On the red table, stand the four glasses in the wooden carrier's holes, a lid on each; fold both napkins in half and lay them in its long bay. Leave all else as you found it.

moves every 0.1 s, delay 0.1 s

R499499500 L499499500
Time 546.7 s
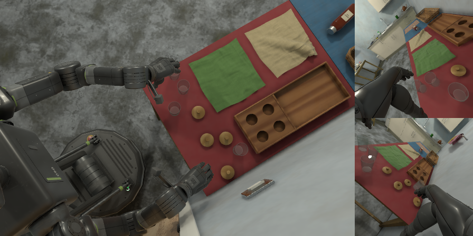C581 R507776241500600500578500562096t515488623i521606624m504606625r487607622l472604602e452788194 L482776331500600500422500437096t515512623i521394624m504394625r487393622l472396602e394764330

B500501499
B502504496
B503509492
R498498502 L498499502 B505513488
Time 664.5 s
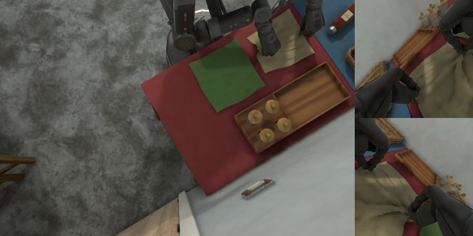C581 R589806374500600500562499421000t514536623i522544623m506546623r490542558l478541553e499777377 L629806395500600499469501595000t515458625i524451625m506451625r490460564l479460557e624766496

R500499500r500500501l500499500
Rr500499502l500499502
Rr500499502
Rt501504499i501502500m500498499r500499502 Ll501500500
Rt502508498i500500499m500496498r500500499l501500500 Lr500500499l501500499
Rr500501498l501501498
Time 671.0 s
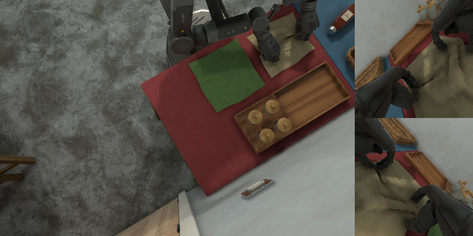C581 R591813374500600501575500433049t515514624i523579626m506579625r490540566l479539559e496776373 L627814398500600500466500594000t517453617i522440622m506440621r490460560l479460554e620768499

Lt501493498i500509499m500509499r500499497l500499498
Rt500505500i500494500 Lt500492497i499510498m499507499l500500498
R499502500t500504500i500494500m500495500 L499500499t500489496i499511497m499508498l500499498
Rt500504500i500494499m500495500 Lt500487495i498512496m500508498r499499499
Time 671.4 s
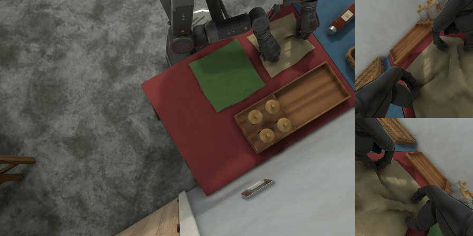C581 R591813373500600500574500433040t515520624i524576626m506574625r490540566l479539559e496776373 L627814398500600500466500594000t518454619i523442624m505447621r491459557l479459552e620768499

Ri500498499m500495500 Lt500486494i498513496m500508498l500499499
Rt500504500m500495500 Li498514495m500507497r499499499
Rm500498500 L499501499t500485493i498515495m499508497r500499499
R500502500t500504500m500499500 Lt501484492i498515494m499508496
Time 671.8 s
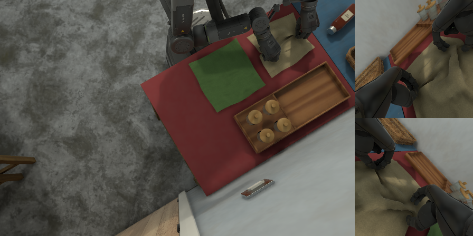C581 R591813373500600500574500433034t515524624i524574625m506571626r490540566l479539559e496776373 L627814397500600500466500594000t518454620i523443625m506449622r490458556l478458551e620768499

Rt500504500 L499501500501500501500i498516494
R500502501501500501500t500504500 Lt501484492m500508496
Rt500505500i500501500 L500502500501500500500
R500502500501500501500t500505500 Lt500485493
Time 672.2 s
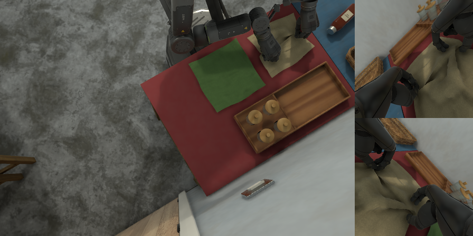C581 R591813373499600501574501433031t515526625i524574625m506571625r490540566l479539559e496776373 L626814397499600501466499594000t518452619i523445625m505453621r490457556l478458551e620768498

Rt500505500 Lt500484493i497515494
R500502500501501501500t500506500
Rt500506499 Lt500484492m500506497
R500502500501500501500t500507499 Lt500483492i497516494
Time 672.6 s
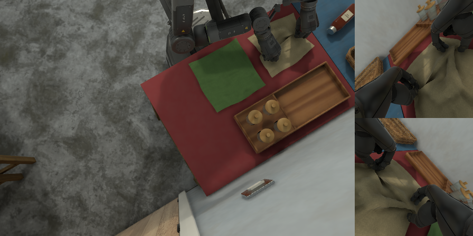C581 R591813374499600501574502433027t515531625i524575625m506571625r490540566l479539559e497776373 L626813397499600501466499594000t518451620i524445625m505454621r490457556l478458551e620768498

L501502500501500500500
Rt500504500 Lt500483491
Rm501500500 Lt501485492i495515494m501504498
Rt500503500
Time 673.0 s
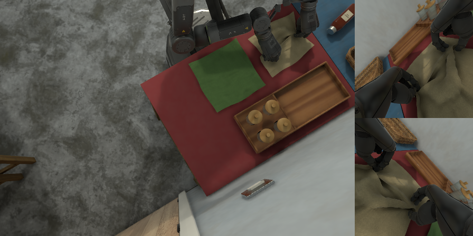C581 R592813373498600501574502433021t515536624i524575625m506571625r490540566l479539559e497776373 L627814397499600501466498594000t517445618i526449624m505458619r490457556l478458551e620768498

Rt500504500 Lm500503499
Lt501487493i494512495
Rt500504500i500501500
Rt500505499 Lt501486493m499503500
Rt501507499 Li494513494
Rt501507499
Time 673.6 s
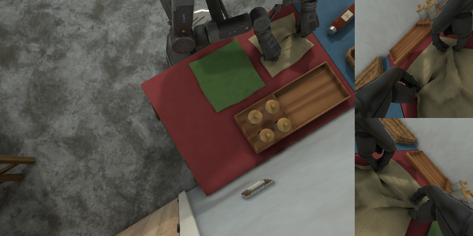C581 R591813374498600502574503433019t514540625i524576625m507572625r490540566l479539559e497776373 L627814397499600501466499594000t517446619i526450625m506459619r490457556l478458551e620768498

R500501499 L500501500t502485492m499503499
Li494514494
hold
L501501500t502484491i495515493m499503499
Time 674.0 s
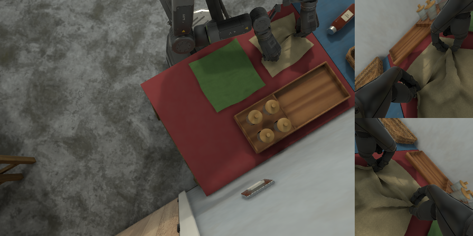C581 R591813374498600502574503433013t515546624i523575625m507571625r490540566l479539559e497776373 L626814397499600501466498594000t515447620i523449625m505461619r490457556l478458551e620768498

Li497516493
Rt500504498i500497500m500497499
Rt502515492i499491499m499491497r500500497l500501498 Li494513494m499503498
Rt503524486i499486497m499487495l501500497 Lt502483490
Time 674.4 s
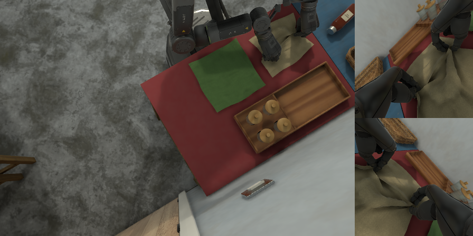C581 R592813374498600502574502433008t516549623i523574625m507569624r490541565l479539559e497776373 L626814397499600501466498594000t516447620i524451625m505461619r490457556l478458551e620768498

Rt503520488i499487497m499489496r500500497l501500497 Li495515493
Rt502517491i499489498m500490497r500500497l501500498
Rl500500498
Rr500500497l500500498 Li494513494
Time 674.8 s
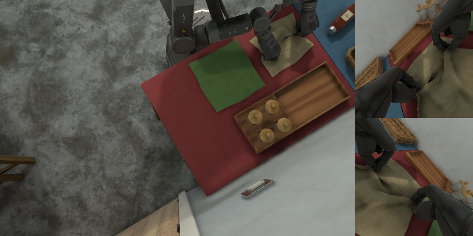C581 R591814374498600502574503433000t517555620i523570625m506566624r491540561l479539556e497776373 L627814397499600501466498594000t516446620i526452625m505461619r490457556l478458551e620768498

Rt502517490i499489497m500489496l500500498 Li494512494
Rr500501497l500501498
Rl500501498 Li496514493
Rr499501498 Li498515493
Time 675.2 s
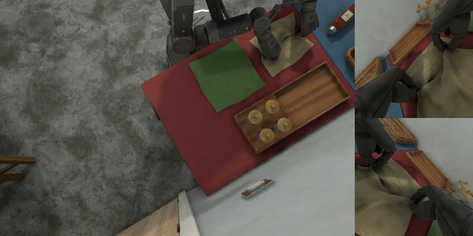C581 R591813374498600502574503433000t517556620i524570625m506566624r491541558l479540553e497776373 L626814397499600501466498594000t514447620i521451625m505462618r490457556l478458551e620768498

Rt501515491i499490497m500490496l500501499 Lt504484492i498513494m500501501
Rt501514493i499491498r499501499l500501499 Lt503486493i496511495m500501501
Rt501513494m500491497 Lt503487494i497511495m500500501
Rt501512494i499492498r500501499l500501499 Lt504487494
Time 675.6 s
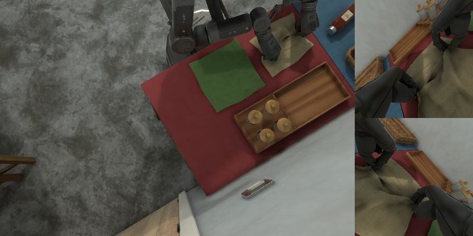C581 R591813374498600502574503433000t517556620i524570625m506566624r490542557l478541552e497776373 L626814397499600501466498594000t513447620i521451625m505462619r490457556l478458551e620768498

Rr500501499 Lt504488494
hold
Rt500511494 Lt503489494
Rt500511495m500491497 Li498511495
Lt503490495
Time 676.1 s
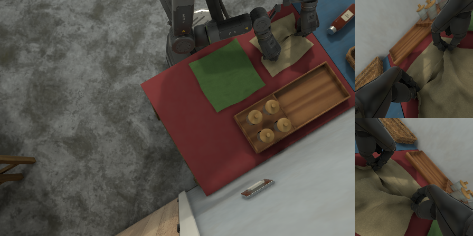C581 R591813374498600502574503433000t517556620i524570625m506567625r490543556l478542551e497776373 L627814397499600502466498594000t514446620i523452625m505461619r490457556l478458551e620768498

R500500500 Li496510496
Li495507497
Lt502490495i495508496
Li497510495
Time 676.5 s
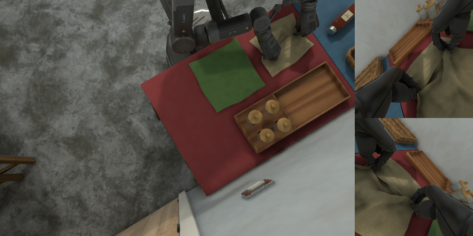C581 R591813374498600502574503433000t517557620i524571625m506567625r490543556l478542551e497776373 L626814398499600502466498594000t514447620i523452625m505462619r490457556l478458551e620768498

hold
hold
Li496508496
Rt500510495 Li496508497
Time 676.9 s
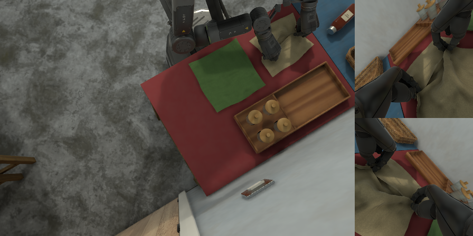C581 R591813374498600502574503433000t517557620i524571625m506567625r490543556l478542551e497776373 L627814397499600502466498594000t515446620i525454624m505461620r490457556l478458551e620768498

R500500499t500508496i499492499m500492497 L500499500t502492496i496507497
R500499499i499493499 L500498499t502493497m500500501
R500496499t500507497e501499496 L500495499
R500492499 L500491499t502492497m500499501
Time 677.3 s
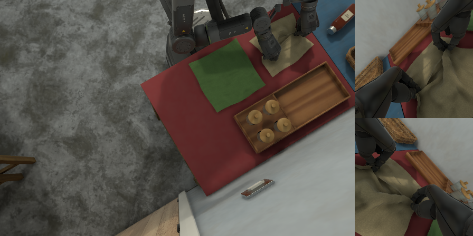C581 R591813374498600502574503433000t517556621i524571625m506567625r490543556l478542551e497776372 L627813398499600502466498594000t515447621i524452625m505462620r490457556l478458551e620768498

R500489499 L500488499
R500486499 L500486499t502492497i497508497
R500485500 L500486499
R500486500 L500486499
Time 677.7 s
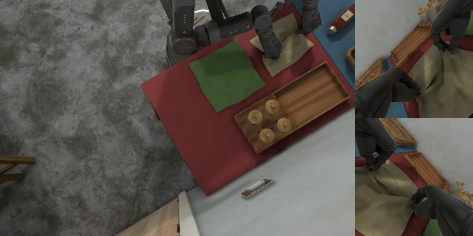C581 R591808374498600502574503433000t517556621i524570625m506566625r490543556l478542551e498775371 L627808397499600502466498594000t514447621i524452625m505461620r490457556l478458551e622767498

R500490499 L500490500t502493497
R500494499t499507497 L500494500m500499501
L499497499t501510503i500497500m501488505r500501503l500501503
Lr500502506l501502505
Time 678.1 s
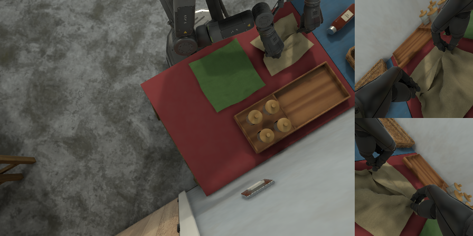C581 R591805374498600502574503433000t517556621i523570625m506566625r490543556l478542551e499775371 L627805398499600502466498594000t515447621i524451625m505461620r490458557l478458552e623767497

Rt500509496i499492498m500491497 Lt500509503m500489506r500502507l501502506
L500500500t499508502m500490506r500501505
Li501500500
Lt498508501i501499500m499490506l500500501
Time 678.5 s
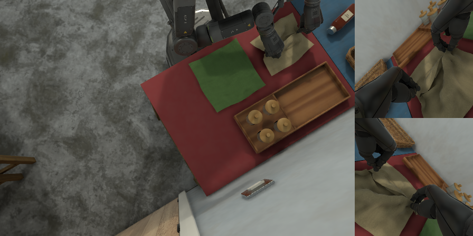C581 R591805374498600502574503433000t517556621i523570625m506566625r490543556l478542551e499775371 L627805397499600502466498594000t515448620i525451625m505461619r490460564l479460557e623767497

hold
Lt498507501i501499500m498491506
Lt498506502r500499498l500500499
Lt497506502i502498501m498490507l500500498
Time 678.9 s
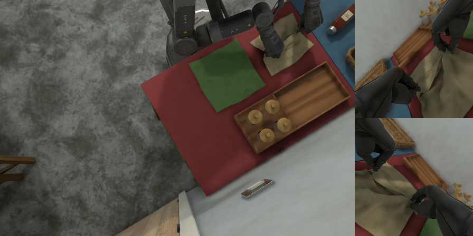C581 R591805374498600502574503433000t517556621i523570625m506566625r490543556l478542551e499775371 L627805398499600502466498594000t515449619i525452625m505462619r490459563l478460557e623767497

Lt497506501i502497501m497490507r500499498
Lr500500498l501499498
L498500502t496507502i502496501m496489507r500500499
L495502510t496512503i503493502m496487507r500500501l500500501
L492504518t496518503i503488503m497481507r500501503
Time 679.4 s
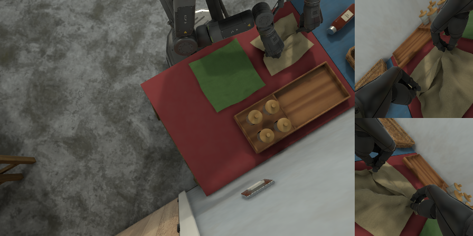C581 R591805374498600502574503433000t517556621i523570625m506566625r490543556l478542551e499775371 L626806399499600502466498594000t515449619i526451625m505461620r490459561l479460555e622766499

L491504522t495521503m496482507r500501505
L491505521i500493501m498488503r500501503l500500502
L492509519t499506501i499495500m500493500r500500502
R500500500 L493513515500501500500t501502501i499496499m502495499l500500502
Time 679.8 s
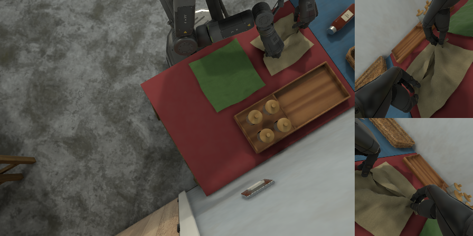C581 R591805374498600502574503433000t517556621i523570625m506566625r490543556l478542551e499775371 L622808407499600502466498594011t510469622i527443628m501442627r490460566l478460558e620764506

L495516509t502500501i499497499
L496515506t502499501i499496499m502499500
L496508506t502499501i499498499m501500500l501501501
L494503509m501500500
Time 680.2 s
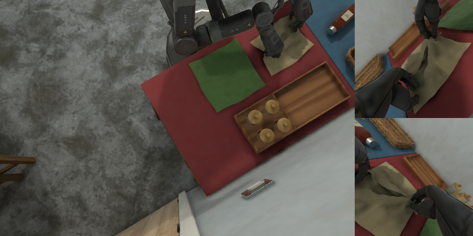C581 R591805374498600502574503433000t517556621i523570625m506566625r490543556l478542551e499775371 L620813412500600501467499594016t513469623i526438627m504438626r490460566l478461559e617763513

L493503512i498501499m502500499
L492503513t501499501i498502499m503501499
L492503512m503503499
L493501510t502499501m502503499
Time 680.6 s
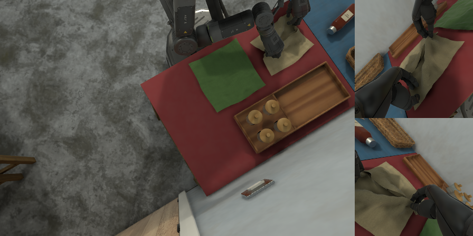C581 R591805374498600502574503433000t517556621i523570625m506566625r490543556l478542551e499775371 L618813416500600500467500594016t514468624i524435626m507438625r490460566l479461560e616761517

L495498507i499504499
L499491501t501505500i499499499m499495500
L503480493t500509500i500492499m499490500
L506477486
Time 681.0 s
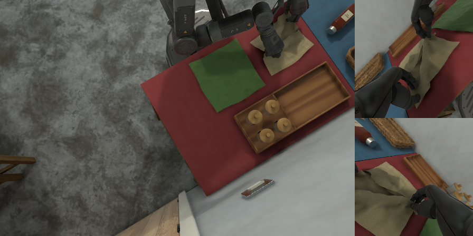C581 R591805374498600502574503433000t517556621i523570625m506566625r490543556l478542551e499775371 L617810417499600501467499594023t515472624i523435625m507434625r490460566l479461560e616760517

L509484478i501495500
L512492472
L514496469
L513498471
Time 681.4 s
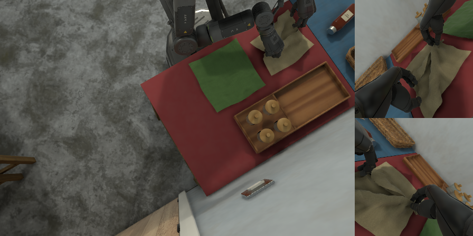C581 R591805374498600502574503433000t517556621i523570625m506566625r490543556l478542551e499775371 L622805407499600502467498594032t515476625i524430625m506429625r490460566l479461560e620764507

L511499474
L508499480
L504499489
L502499495
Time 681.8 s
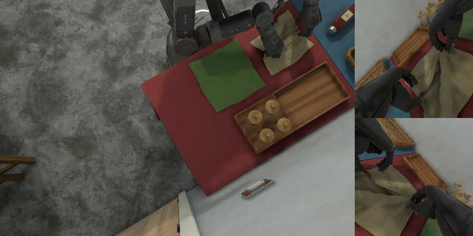C581 R592805374498600502574503433000t517556621i523570625m506566625r490543556l478542551e499775371 L626805398499600502467498594032t515477625i524430625m506429625r490460566l479461560e622767498

hold
hold
hold
L498506500500501500500
L496512500500503500500
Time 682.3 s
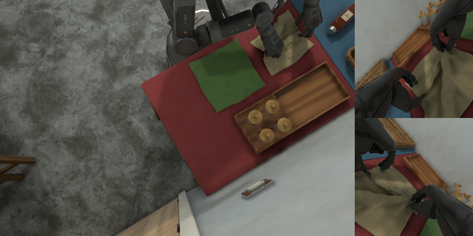C581 R592805374498600502574503433000t517556621i523570625m506566625r490543556l478542551e499775371 L626805398499600501467498594032t515477625i524430625m506429625r490460566l479461560e622767498

L497516500500503500500
L499515499500503500500
L500513499
L500509499500501500500
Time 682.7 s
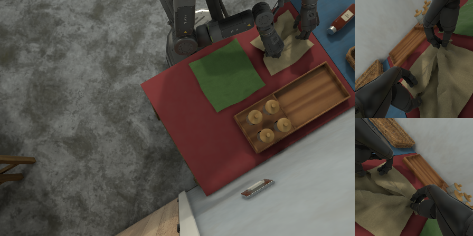C581 R592805374498600502574503433000t517556621i523570625m506566625r490543556l478542551e499775371 L625812398499600502471498596032t515477625i524430625m506429625r490460566l479461560e621767499

L499506500
L499503499t500496500i500502500m500502500
L500502498t500494500i500504501m500504501
L500502497501500500500
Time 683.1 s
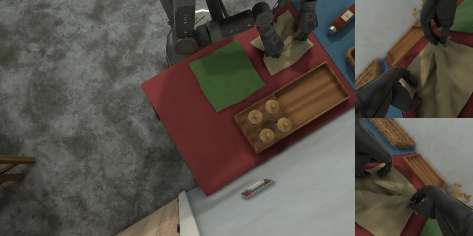C581 R591805374498600502574503433000t517556621i523570625m506566625r490543556l478542551e499775371 L625814398499600501471499596031t515477625i524431625m506430625r490460566l479461560e621767499

L500502496t500498499i500505500m500505500
L500502496i500506500m500506500
L500502497i500506500m500505500
L500502497i500505500m500505500
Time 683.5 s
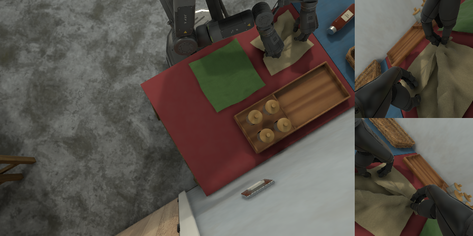C581 R591805374498600502574503433000t517556621i523570625m506566625r490543556l478542551e499775371 L626813396500600502471498596022t515474624i524437626m506437626r490460566l479461560e621768497

L500502497i500506500m500506500
L500502497502500501500i500506500m500506500
L500502497i500506500m500506500
L500502498i500506499m500506499
